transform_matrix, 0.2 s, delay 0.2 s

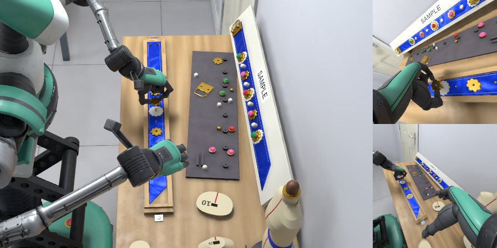R 391 -242 278, -21 37 -91, 80 60 6, 96, tips 15 -12 123, 21 106 124, 4 106 125, -13 107 122, -28 104 102. L 400 199 61, 0 0 -100, -92 -38 0, 17, tips 17 -23 108, 17 -66 108, 6 -45 63, -10 -43 56, -22 -42 51. Base. Camera 394 -1116 1305, 6 70 -71, 100 -6 2
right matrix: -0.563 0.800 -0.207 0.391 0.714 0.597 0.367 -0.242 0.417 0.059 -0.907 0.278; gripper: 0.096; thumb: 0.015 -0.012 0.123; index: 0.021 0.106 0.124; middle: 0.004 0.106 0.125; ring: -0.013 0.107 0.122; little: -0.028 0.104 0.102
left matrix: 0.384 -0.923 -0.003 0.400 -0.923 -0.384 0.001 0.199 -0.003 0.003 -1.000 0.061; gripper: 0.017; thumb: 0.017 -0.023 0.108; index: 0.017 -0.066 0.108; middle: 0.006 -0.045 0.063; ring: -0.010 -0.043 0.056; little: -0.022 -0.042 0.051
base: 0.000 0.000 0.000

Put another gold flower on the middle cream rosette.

right matrix: -0.563 0.800 -0.207 0.391 0.714 0.597 0.367 -0.242 0.418 0.058 -0.907 0.278
left matrix: 0.385 -0.923 -0.003 0.400 -0.923 -0.385 0.001 0.200 -0.002 0.002 -1.000 0.052; gripper: 0.002; thumb: 0.017 -0.031 0.104; index: 0.020 -0.055 0.103; little: -0.021 -0.041 0.052
